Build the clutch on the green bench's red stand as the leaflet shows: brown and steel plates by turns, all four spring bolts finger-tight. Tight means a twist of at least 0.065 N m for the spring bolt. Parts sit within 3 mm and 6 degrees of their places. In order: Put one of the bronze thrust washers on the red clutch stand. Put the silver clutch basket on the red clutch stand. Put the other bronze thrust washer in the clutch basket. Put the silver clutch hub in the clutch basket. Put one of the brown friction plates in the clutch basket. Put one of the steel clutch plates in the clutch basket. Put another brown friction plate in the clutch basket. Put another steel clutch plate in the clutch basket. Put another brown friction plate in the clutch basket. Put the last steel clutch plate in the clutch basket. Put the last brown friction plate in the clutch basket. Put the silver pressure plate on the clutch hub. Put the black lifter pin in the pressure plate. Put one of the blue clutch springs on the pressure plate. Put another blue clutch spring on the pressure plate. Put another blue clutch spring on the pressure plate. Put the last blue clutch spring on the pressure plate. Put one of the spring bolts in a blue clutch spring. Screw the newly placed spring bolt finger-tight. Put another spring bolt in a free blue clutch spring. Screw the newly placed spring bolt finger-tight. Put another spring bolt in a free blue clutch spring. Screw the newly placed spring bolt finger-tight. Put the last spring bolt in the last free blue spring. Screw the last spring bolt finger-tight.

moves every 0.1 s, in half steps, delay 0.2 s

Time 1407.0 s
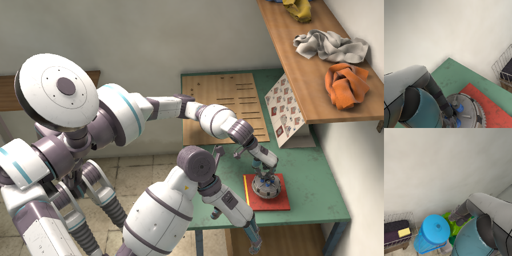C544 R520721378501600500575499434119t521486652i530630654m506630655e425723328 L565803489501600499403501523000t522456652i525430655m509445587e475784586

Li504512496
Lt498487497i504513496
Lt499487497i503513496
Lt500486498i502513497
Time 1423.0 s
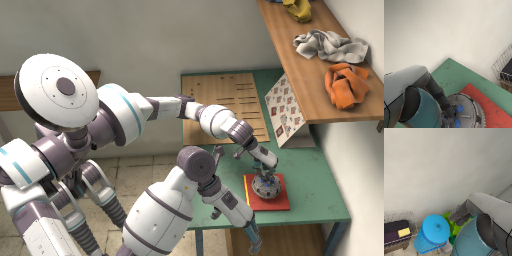C544 R520721378501600500575499434119t521486652i530630654m506630655e425723328 L565803489501600499403501523000t517454653i529431655m509445587e474784586

Lt496497500i503503500
Lt494499500i504501500
Lt494501499i506500499
Lt497503499i502497499
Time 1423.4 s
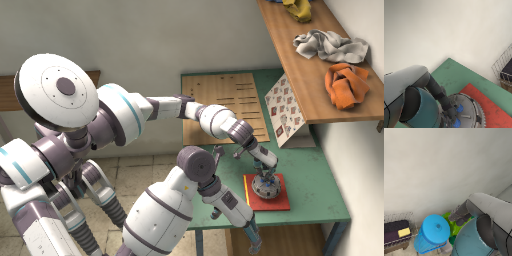C544 R520721378501600500575499434119t521486652i530630654m506630655e425723328 L565803489501600499403501523000t514452653i532433655m509445587e475784586

Lt504507500i497494500
Lt510508500i491492500
Lt513507500i489493500
Lt510502500i492497500
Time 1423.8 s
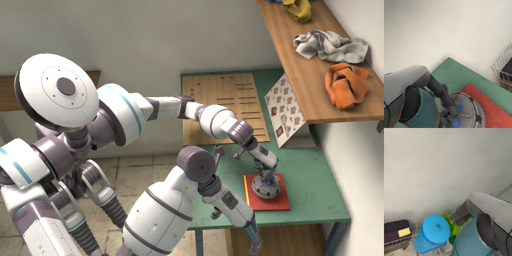C544 R520721378501600500575499434119t521486652i530630654m506630655e425723328 L564804489500600499403501523000t509454653i535432654m509445587e474784586

L500502500t505495499i496506499
Lt502488498i500512498
Lt502487497i502514497
Lt499489497i502513497
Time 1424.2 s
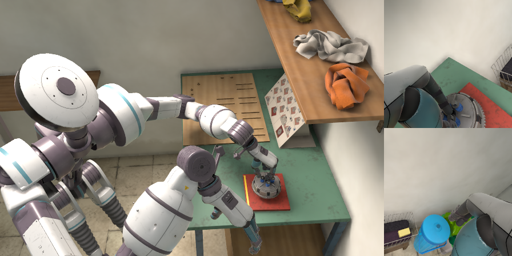C544 R520721378501600500575499434119t521486652i530630654m506630655e425723328 L565804489500600499403501523002t522459653i524427655m509445587e474784586

Lt498489497
Li503512496
Lt498488497i503512496
hold
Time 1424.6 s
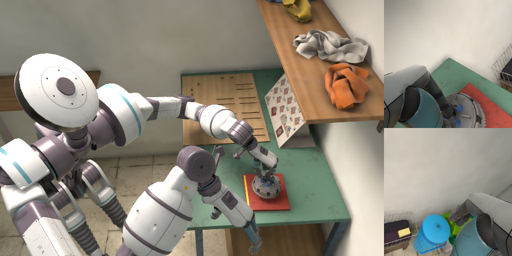C544 R520721378501600500575499434119t521486652i530630654m506630655e425723328 L565803489501600499403501523000t521456653i524430655m509445587e474784586

Lt499488497i503512496
Lt500487497
hold
Lt501488497i501512496
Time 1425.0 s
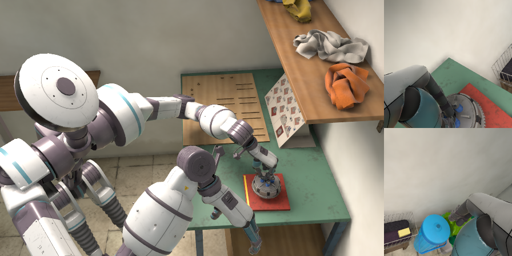C544 R520721378501600500575499434119t521486652i530630654m506630655e425723328 L564803489501600499403501523000t518455653i527431655m509445587e474784586

Lt496501500i502500500
Lt495504500i504497500
hold
Lt501505500i499496500
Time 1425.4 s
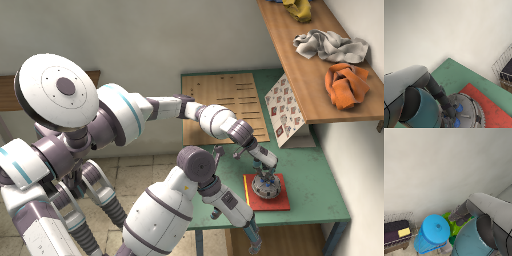C544 R520721378501600500575499434119t521486652i530630654m506630655e425723328 L564803489501600499403501523000t516454653i530432655m509445587e474784586

Lt506504500i495495500
Lt509504500i492495500
Lt508501500i494498500
Lt505497499i497504499
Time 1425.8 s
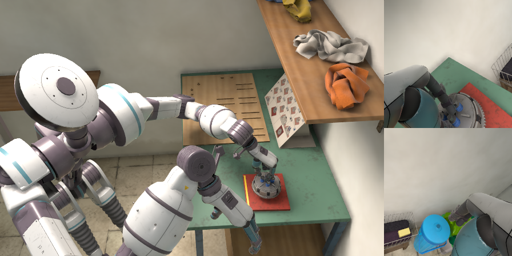C544 R520721378501600500575499434119t521486652i530630654m506630655e425723328 L564804489501600499403501523002t515459653i530428655m509445587e474784586

Lt503490498i500510498
Lt501486497i501514497
Lt499488497i502514497
hold
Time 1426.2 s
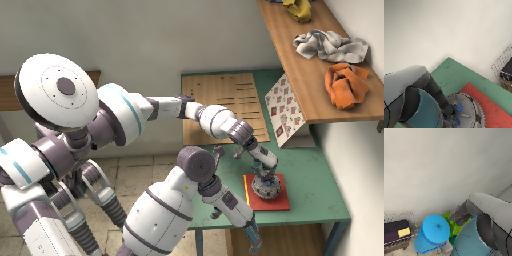C544 R520721378501600500575499434119t521486652i530630654m506630655e425723328 L565804489501600499403501523001t523458652i525428655m509445587e474784586

Lt499489497
Lt499489497
hold
hold
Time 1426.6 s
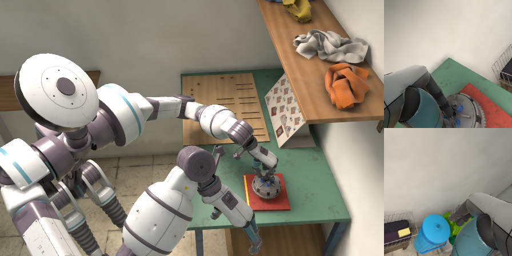C544 R520721378501600500575499434119t521486652i530630654m506630655e425723328 L565803489501600499403501523000t521456653i525429655m509445587e474784586

hold
Lt499488497
Li502513496
Lt499500500i502500500
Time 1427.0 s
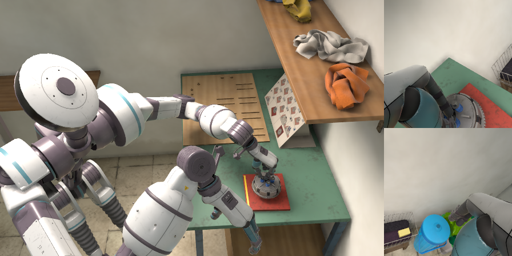C544 R520721378501600500575499434119t521486652i530630654m506630655e425723328 L565803489501600499403501523000t521456653i525429655m509445587e474784586

Lt498504500i502497500
Li502497499
Lt499503499i500497499
Lt501502500i498498500
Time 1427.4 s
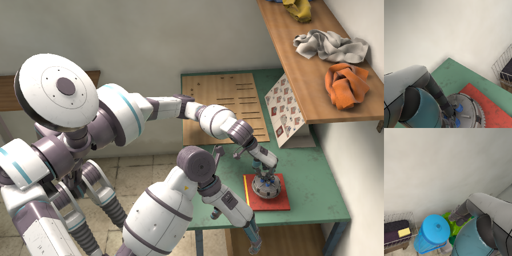C544 R520721378501600500575499434119t521486652i530630654m506630655e425723328 L564803489501600499403501523001t520457653i526428656m509445587e474784586

L500500500t503502500i497499500
hold
Lt503498499i499503499
Lt502492499i501508499
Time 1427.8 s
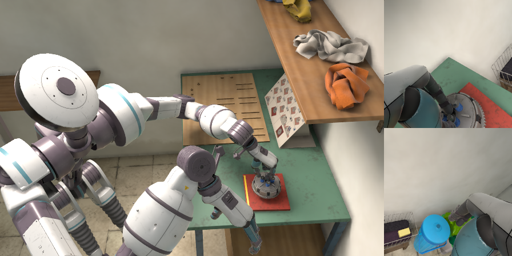C544 R520721378501600500575499434119t521486652i530630654m506630655e425723328 L564804489500600499403501523005t520461653i525425655m509445587e474784586

Lt502487498i502513498
Lt499487497i502514497
hold
hold
